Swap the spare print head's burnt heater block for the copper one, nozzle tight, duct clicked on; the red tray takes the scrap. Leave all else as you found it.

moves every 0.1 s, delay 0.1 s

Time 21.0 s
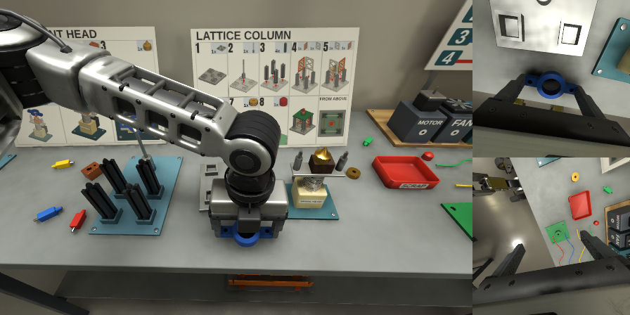C543 R599530302500600500510500599110e624503240 L504594297500600500600500499095e435521311 E507543

L500502500
hold
hold
R491502503500500500495 L500502500500499500515
R480506506500499500477 L500501500
R465510509500498500500 L500493500
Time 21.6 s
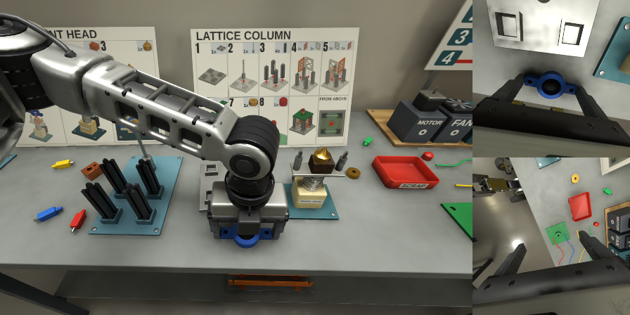C543 R595531303500600500510500600087e623502241 L504595297500600500600500500110e435521311 E507543

R453513512500497500473e488484519 L500479501
R445515513500495500500e484481524 L500463501e496476495
R443516514500495500476e481482528 L499451500500501500496
R444517514500494500500e478484532 L498444500
R443517514500494501500e474485533 L495442502500502500492
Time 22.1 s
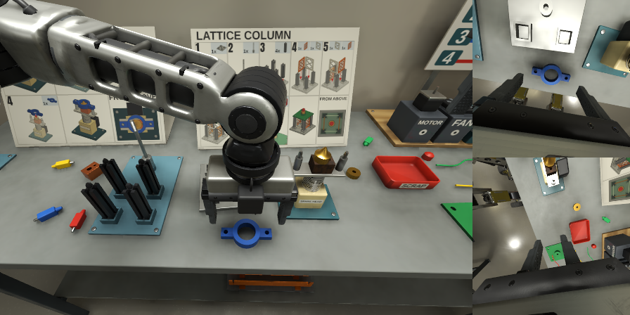C543 R568539309501600500502500600036e614493255 L504575297500600500600500499106e433509309 E507543

R443517514500494501500 L486444506500504500500
R444518514500495501500 L476450510500505501490
R450518513501496500500 L464461515500506501500
R459517511501497500500 L455473520500507500488
R473515507 L448485522500507500500
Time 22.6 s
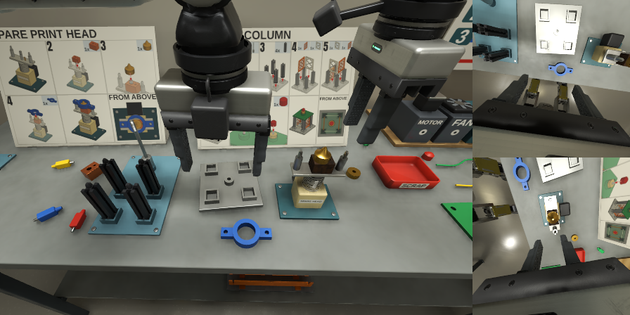C543 R539549316501600500493500600036e597489272 L486550305501600500599499488076e417503301 E507543

R485512504500499501500 L446494523500507501487
R495507502 L446499523500508501500
L446501524500508501487e460515476
R500500500 L445501524500508501500e465513475
L445500523500508501494e469514475
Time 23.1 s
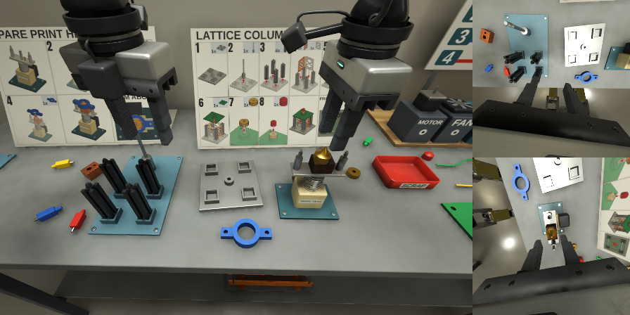C543 R537552316500600500492500600036e595490275 L457549317500600500596500474044e394511289 E507543

L445501523500508501500e474515477
L445501524500508501500e478513478
L445502524500508500500e482511480
L445504524500508500500e485510482
L448513523501507501500
